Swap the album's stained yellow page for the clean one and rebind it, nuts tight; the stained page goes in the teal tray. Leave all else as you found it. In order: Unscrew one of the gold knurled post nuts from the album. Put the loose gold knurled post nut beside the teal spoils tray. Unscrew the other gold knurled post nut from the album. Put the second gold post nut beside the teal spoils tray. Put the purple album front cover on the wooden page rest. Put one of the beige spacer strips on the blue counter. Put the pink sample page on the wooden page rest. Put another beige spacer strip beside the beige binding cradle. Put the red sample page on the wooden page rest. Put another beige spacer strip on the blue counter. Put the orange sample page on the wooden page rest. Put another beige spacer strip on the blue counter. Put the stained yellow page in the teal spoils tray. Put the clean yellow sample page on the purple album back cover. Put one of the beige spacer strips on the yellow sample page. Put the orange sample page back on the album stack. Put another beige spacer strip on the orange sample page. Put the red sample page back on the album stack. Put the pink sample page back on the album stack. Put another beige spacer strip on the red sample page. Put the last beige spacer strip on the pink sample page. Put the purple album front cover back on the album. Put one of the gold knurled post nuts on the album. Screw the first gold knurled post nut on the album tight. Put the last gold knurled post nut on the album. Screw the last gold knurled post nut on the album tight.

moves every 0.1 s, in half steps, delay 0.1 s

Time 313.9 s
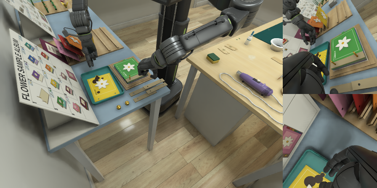C550 R437623402529558424480581555017t513524605i520554605m505555605r492534555l482533550e429558493 L507616372500600500584500446017t514481591i514440592m505463562r491467556l482467550e588555392

R444414603474488491500
R438422613473486496500
R434432620473484505500
R429444623473484512500
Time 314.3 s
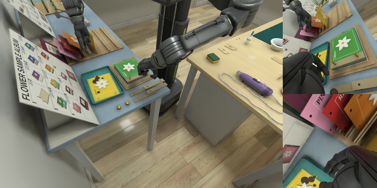C550 R428609418536546419481589542017t513524605i520554605m505555605r492534555l482533550e417552514 L507616372500600500584500446017t514481591i514440592m505463562r491467556l482467550e588555392

R426456629472484519500
R426468632471482527500
R425480634470480536500
R428492635470480542500
